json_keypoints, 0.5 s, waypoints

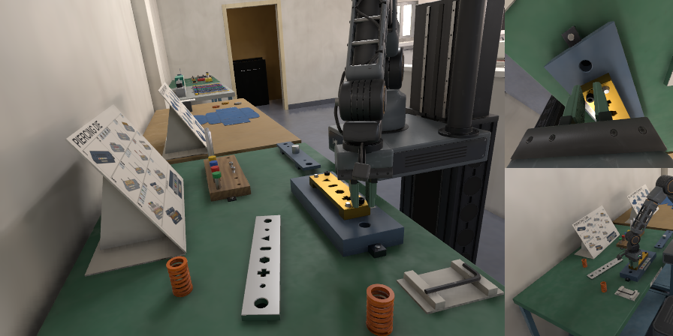R 304 346 77, 0 0 -100, 95 -32 0, 17. Base. Camera 592 870 371, -14 -93 -34, -98 19 -11
{"arm": {"points": [304.2, 345.8, 196.6, 286.2, 352.0, 76.7, 321.5, 339.9, 76.5]}, "base": [0.0, 0.0, 0.000]}

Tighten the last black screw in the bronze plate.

{"arm": {"points": [299.9, 345.9, 196.5, 281.2, 342.1, 76.5, 317.8, 349.5, 76.4]}, "base": [0.0, 0.0, 0.001]}
